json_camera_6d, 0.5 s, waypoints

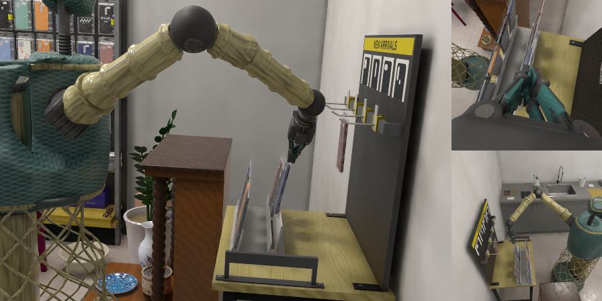R 229 14 1673, -16 70 69, 97 23 -1, 1. Base. Camera 717, 5 -97 -23
{"arm": {"position": [0.229, 0.014, 1.673], "rotation": [0.172, -0.672, 0.721, 0.972, 0.234, -0.013], "gripper": 0.001}, "base": [0.000, 0.000, 0.000]}

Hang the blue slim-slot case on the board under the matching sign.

{"arm": {"position": [0.244, -0.065, 1.546], "rotation": [0.133, -0.678, 0.723, 0.986, 0.166, -0.026], "gripper": 0.000}, "base": [0.000, 0.000, 0.000]}
